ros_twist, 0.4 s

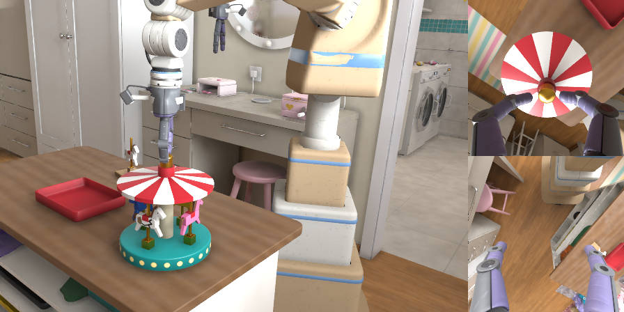R 364 -186 1093, 0 0 -100, 0 100 0, 126, tips 0 -74 146, 0 74 147. L 344 526 909, 0 0 -100, 20 -98 0, 39, tips 0 28 130, 0 -28 131. Base. Camera 113 1317 1177, 11 -95 -30, -99 -13 5

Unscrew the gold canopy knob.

right_twist: {linear: {x: 0.000, y: 0.000, z: 0.000}, angular: {x: 0.00, y: 0.00, z: 0.00}}
right_gripper: {position: 0.126}
right_thumb: {thumb_x: 0.000, thumb_y: 0.000, thumb_z: 0.000}
right_index: {index_x: 0.000, index_y: 0.000, index_z: 0.000}
left_twist: {linear: {x: 0.000, y: 0.000, z: -0.016}, angular: {x: 0.00, y: -0.01, z: -0.47}}
left_gripper: {position: 0.039}
left_thumb: {thumb_x: 0.000, thumb_y: 0.000, thumb_z: 0.000}
left_index: {index_x: 0.000, index_y: 0.000, index_z: 0.000}
cmd_vel: {linear: {x: 0.000, y: 0.000}, angular: {z: 0.000}}
